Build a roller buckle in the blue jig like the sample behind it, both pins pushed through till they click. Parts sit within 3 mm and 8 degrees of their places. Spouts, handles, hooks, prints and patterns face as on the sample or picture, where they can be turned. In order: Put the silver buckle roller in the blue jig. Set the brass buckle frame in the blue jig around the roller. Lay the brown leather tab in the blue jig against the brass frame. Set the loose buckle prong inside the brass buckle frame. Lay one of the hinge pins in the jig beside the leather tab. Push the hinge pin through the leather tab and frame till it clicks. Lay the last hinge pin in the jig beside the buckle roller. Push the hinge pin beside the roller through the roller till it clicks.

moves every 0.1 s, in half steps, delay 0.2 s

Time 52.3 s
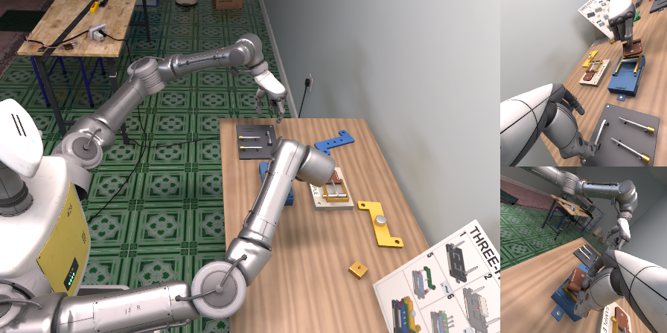C543 R536691440500599513474487596001t518538622i519563624m507548568r489546561e498666339 L529686512500600500413500549037t513486634i516413636m507453580r489457572e426664525

R497530563506526496500
R498530532506514496500
R497526510
R498514499
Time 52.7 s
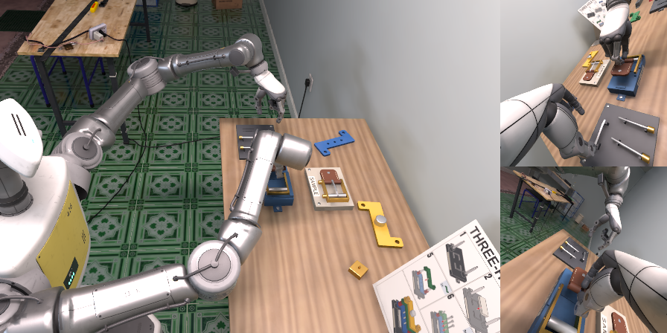C543 R535695457506599516496485599002t518538623i519562623m507549567r489547560e495665349 L529686512500600500413500549037t513486634i516413636m507453580r489457572e426664525

hold
hold
hold
hold
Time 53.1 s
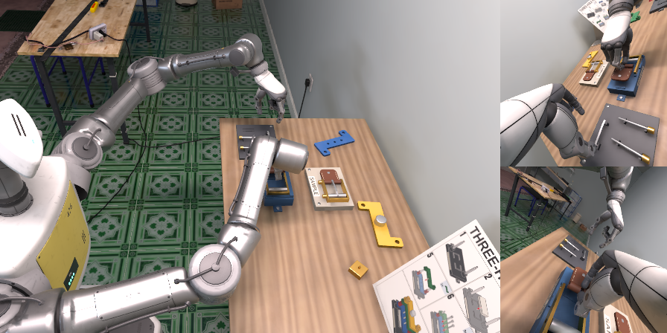C543 R535698458507598517497483599002t518538623i519562623m507549567r489547560e495668348 L529686512500600500413500549037t513486634i516413636m507453580r489457572e426664525

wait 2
R498498499492500498500
R497500501487500498500
R496504500489500499500
R496506498
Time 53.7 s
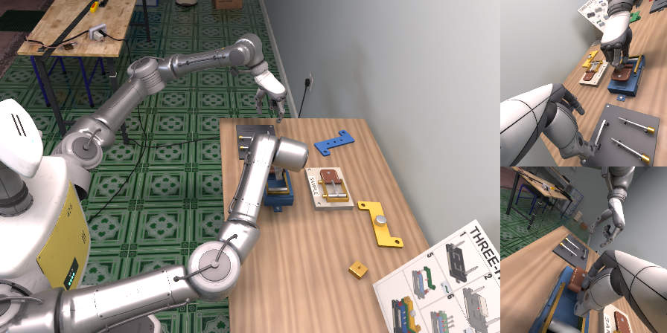C543 R536698458507599515497485599002t518538623i519562623m507549567r489547560e494667350 L529686512500600500413500549037t513486634i516413636m507453580r489457572e426664525

R499508497
R497506496
R495502497
R495500497
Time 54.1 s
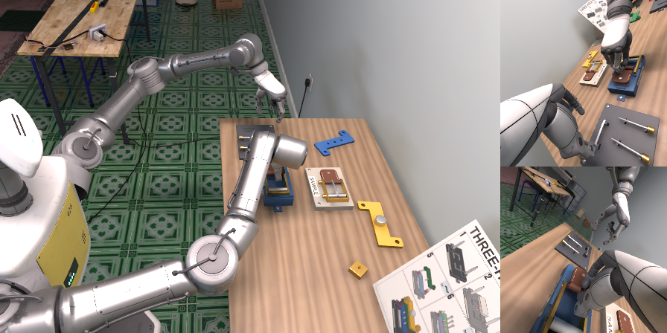C543 R536700458507599510497490599002t518538623i519562623m507549567r489547560e493666352 L529686512500600500413500549037t513486634i516413636m507453580r489457572e426664525

R497502496500500509500
R502506496499500520500
R503508499499500526500
R501508498497502525500e472480562
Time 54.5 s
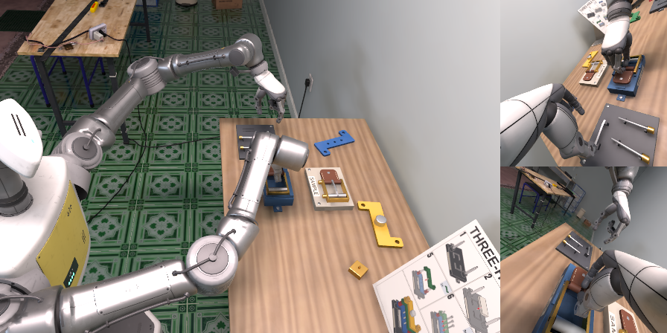C543 R535701458503599510497490599002t518538623i519562623m507549567r489547560e493667353 L529686512500600500413500549037t513486634i516413636m507453580r489457572e426664525

R499504497497502516500e475476548
R499498497500500504500
R497500496502500492500
R495506496501500483500
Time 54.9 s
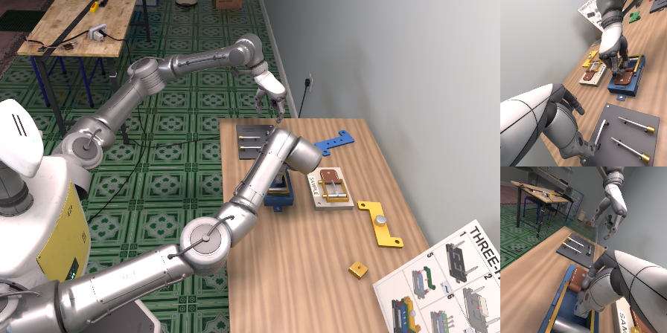C543 R536703458487599508499492600002t518538623i519562623m507549567r489547560e489664362 L529686512500600500413500549037t513486634i516413636m507453580r489457572e426664525

R494506495502500486500
R495506497e503504493
Re497496507
hold
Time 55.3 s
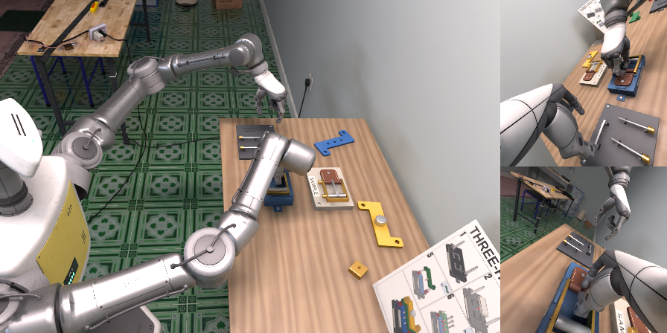C543 R536704458496599510498490600002t518538623i519562623m507549567r489547560e492666356 L529686512500600500413500549037t513486634i516413636m507453580r489457572e426664525

hold
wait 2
R496502500500502500500
R496502500500504500500
hold
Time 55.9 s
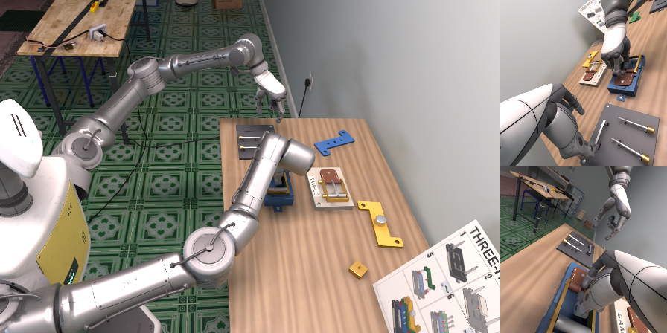C543 R536704458496599510498490600002t517538623i519562623m507549567r489547560e492665356 L529686512500600500413500549037t513486634i516413636m507453580r489457572e426664525

hold
hold
Rt501508497i501495498
hold
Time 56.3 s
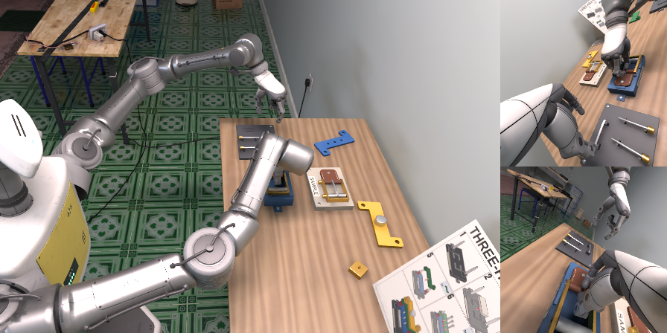C543 R535704459496599510500490600002t517537623i519562622m507549567r489547560e492665356 L529686512500600500413500549037t513486634i516413636m507453580r489457572e426664525

R496500498
Rt500506498i500496499 Li500502500
Rt500502500i500499500 Lt501497500i500505500
Rt500499500i500501500 Lt501493500i500508500
Lt502491500i500510500
Rt500499500i500501500 Lt502491500i500511500
Rt500498500i500502500 Lt502492500i500511500
Rt499497500i499504500 Lt502491500i500506500
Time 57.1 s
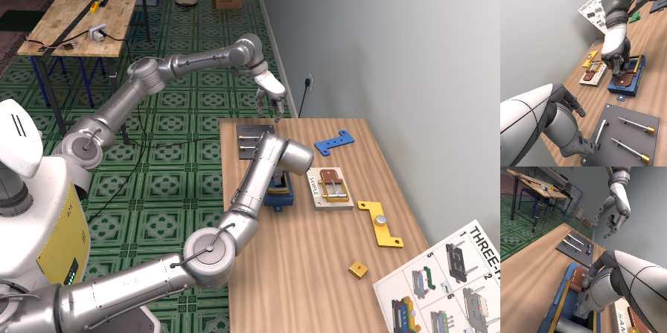C543 R535704459496599510500490600003t517536623i519563622m507549567r489547560e492665356 L529686512500600500413500549027t514480634i517421636m507453580r489457572e426664525

Lt502491500i500506499
Ri500503501 Lt500498499i500506498
Lt501488496i503518495m500500498r500499498
Lt500499500i500501500m500500501r500499500
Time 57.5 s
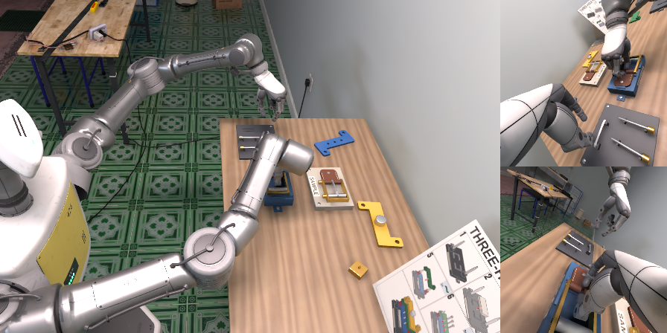C543 R535705459496599510500490600007t517534623i519566622m507549567r489547560e492665356 L529686512500600500413500549011t515469634i517431636m507453580r489457572e426664525

Li499496502m500500501
Ri499501500 Lt499502502r500500501
Lt500493498i501507498m500500499r500500499
R497496496 Lt502481494i503519493m500500496r500500497
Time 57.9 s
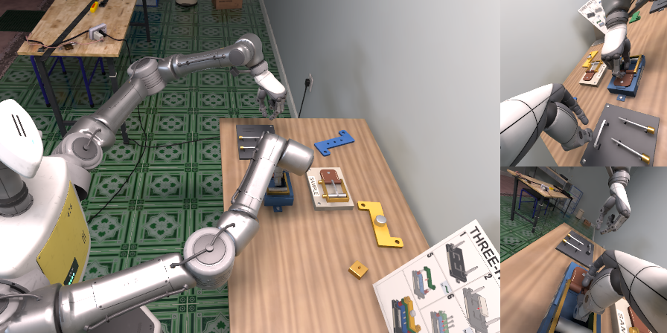C543 R535704459496599510500490600008t517533623i519566622m507549567r489547560e492665356 L529686512500600500413500549004t516465633i517437634m507453580r489456571e426664525

R497488496 Lt500501501i500497501m500501500r500501500
R497476496m500499502r500499502 Li498490503m500500501
R497456492i500500501m500499506r500498505 Lm500500502r500500502
R498440481m500499506r500499506
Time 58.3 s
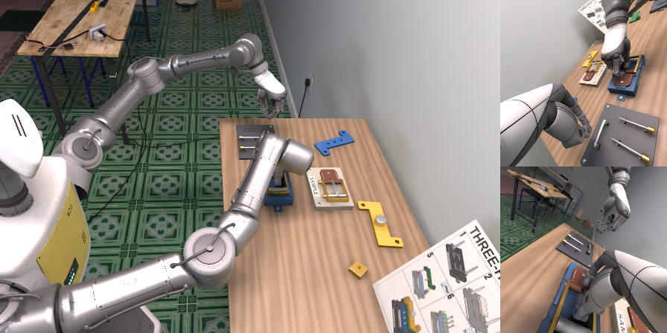C543 R535704459496599510500490600008t517533623i518567622m507549567r489547560e492665356 L529686512500600500413500549000t518457632i518445632m507453578r489456569e426664525

R499438455501504498500i500500501m500500507r500499506
R501448428503510499500m500500506r500499506 Li500499500
R506462403504512500500m500500502e531490389 L500496496500490500500
R506474390504512500500m500500502r500499503e525492379 L501498498501476498500
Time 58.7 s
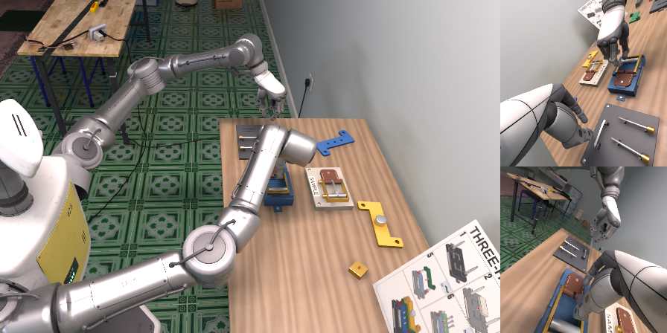C543 R535693455497599510501490600008t517533623i518568623m507547574r489545566e493659351 L529686512500600500413500549005t516465634i517435635m507453580r489456571e426664525

R505482387503512499500m500500502 L503498504501458498500
R505484387503510499500 L505498504499442497500
R507482388503510499500m500500502 L507498503500436496500
R508482386503512499500 L505502503500440496500
